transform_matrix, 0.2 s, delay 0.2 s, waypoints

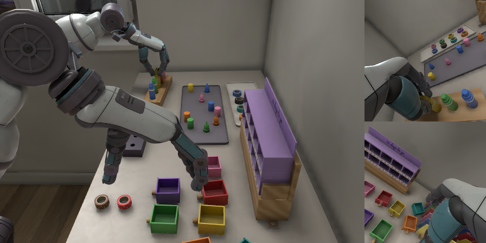R 681 -156 227, 0 0 -100, 100 0 0, 119, tips 21 -14 152, 30 130 154, 6 130 155. L 604 551 105, 6 7 -100, -97 -21 -7, 6, tips 21 -45 153, 33 -70 154, 8 -72 154. Base. Camera 752 -498 554, -4 83 -55, 100 2 -4
right matrix: 0.000 1.000 -0.001 0.681 1.000 0.000 0.002 -0.156 0.002 -0.001 -1.000 0.227; gripper: 0.119; thumb: 0.021 -0.014 0.152; index: 0.030 0.130 0.154; middle: 0.006 0.130 0.155
left matrix: 0.217 -0.975 0.056 0.604 -0.975 -0.213 0.068 0.551 -0.055 -0.070 -0.996 0.105; gripper: 0.006; thumb: 0.021 -0.045 0.153; index: 0.033 -0.070 0.154; middle: 0.008 -0.072 0.154
base: 0.000 0.000 0.000

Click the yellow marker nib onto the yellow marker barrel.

right matrix: 0.000 1.000 0.000 0.684 1.000 0.000 0.000 -0.154 0.000 0.000 -1.000 0.228
left matrix: 0.216 -0.976 0.041 0.604 -0.975 -0.213 0.056 0.551 -0.046 -0.052 -0.998 0.105; thumb: 0.021 -0.044 0.153; index: 0.033 -0.071 0.154; middle: 0.008 -0.073 0.154
base: 0.000 0.001 0.000
